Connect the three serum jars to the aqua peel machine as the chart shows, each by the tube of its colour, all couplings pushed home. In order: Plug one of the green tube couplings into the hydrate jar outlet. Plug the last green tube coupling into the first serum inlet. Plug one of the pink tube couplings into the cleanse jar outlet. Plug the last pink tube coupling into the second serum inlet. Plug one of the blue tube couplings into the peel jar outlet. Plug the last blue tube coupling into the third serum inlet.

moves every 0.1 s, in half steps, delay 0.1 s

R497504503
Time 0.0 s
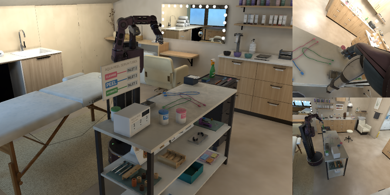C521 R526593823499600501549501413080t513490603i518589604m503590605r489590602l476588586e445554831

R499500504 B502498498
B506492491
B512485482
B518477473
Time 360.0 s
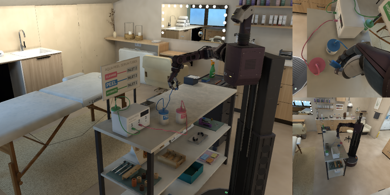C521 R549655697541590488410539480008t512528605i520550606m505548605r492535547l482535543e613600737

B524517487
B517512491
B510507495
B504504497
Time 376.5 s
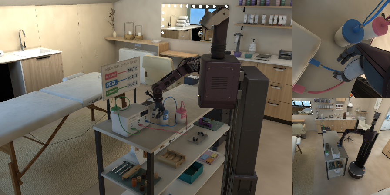C521 R517691658465587465564550558026t512520604i520559606m505559606r492534554l482533548e572600658

hold
hold
R501490494
R507476487t500494500i500505499m500505499
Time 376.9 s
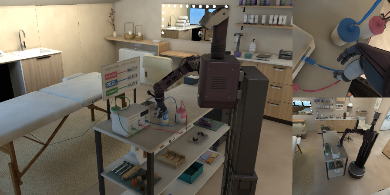C521 R518691658465587464564550558026t512520604i520559606m505559606r492534556l482533550e572600658

R513456478t500486500i500513499m500513499
R518440471500498500500i500513500m500512500
R522428464500492500500
R526422456500486500500i500503500
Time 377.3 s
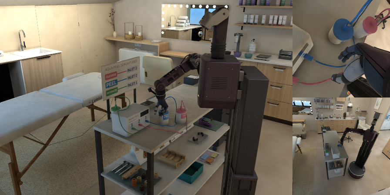C521 R521679653466587464563550559051t512508604i520571605m505571605r492534556l482533550e578593660

R528424453498476500500
R529428449498468500500
R529432451498464498500
R526440454500466498500
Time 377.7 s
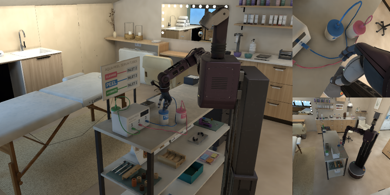C521 R527666645472587459553550569053t512506604i520572605m505571605r492534556l482533550e585585660

R520456463498474500500
R514470474498482500500
hold
R501494494
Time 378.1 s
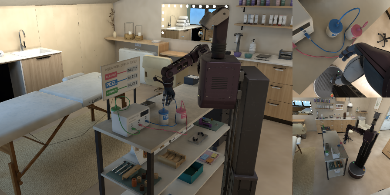C521 R531658638479587454541550577053t512506604i520572605m505571605r492534556l482533550e589582660

hold
hold
R498500498
hold
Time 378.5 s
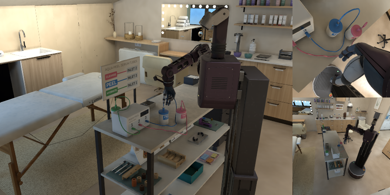C521 R531658638480587454541550576053t512506604i520572605m505571605r492534556l482533550e589582660

hold
hold
hold
hold
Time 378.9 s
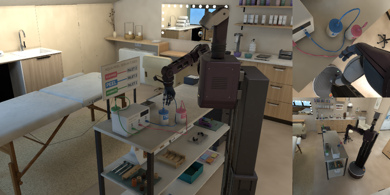C521 R531658638480586454541550576053t512506604i520572605m505571605r492534556l482533550e589582660

done
